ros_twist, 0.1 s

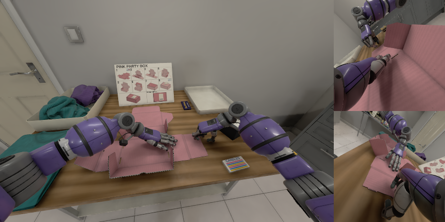R 532 -238 10, 2 7 -100, 23 97 8, 22, tips 17 21 106, 17 72 107, 6 44 74, -10 40 66. L 539 6 -22, 2 -3 -100, -2 100 -3, 34, tips 56 -104 74, 27 -147 92, 5 -160 94, -18 -148 93. Base. Camera 190 -11 464, 80 -11 -59, -13 -99 0

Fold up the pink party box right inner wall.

right_twist: {linear: {x: -0.022, y: 0.053, z: -0.030}, angular: {x: -0.01, y: -0.01, z: -0.09}}
right_gripper: {position: 0.022}
right_thumb: {thumb_x: 0.000, thumb_y: 0.000, thumb_z: 0.000}
right_index: {index_x: 0.000, index_y: 0.000, index_z: 0.000}
right_middle: {middle_x: 0.000, middle_y: 0.000, middle_z: 0.000}
right_ring: {ring_x: 0.000, ring_y: 0.000, ring_z: 0.000}
left_twist: {linear: {x: -0.001, y: -0.001, z: -0.010}, angular: {x: 0.00, y: 0.00, z: 0.00}}
left_gripper: {position: 0.019}
left_thumb: {thumb_x: 0.000, thumb_y: 0.000, thumb_z: 0.000}
left_index: {index_x: 0.000, index_y: 0.000, index_z: 0.000}
left_middle: {middle_x: -0.001, middle_y: 0.011, middle_z: 0.012}
left_ring: {ring_x: 0.000, ring_y: 0.011, ring_z: 0.011}
cmd_vel: {linear: {x: 0.000, y: 0.000}, angular: {z: 0.00}}
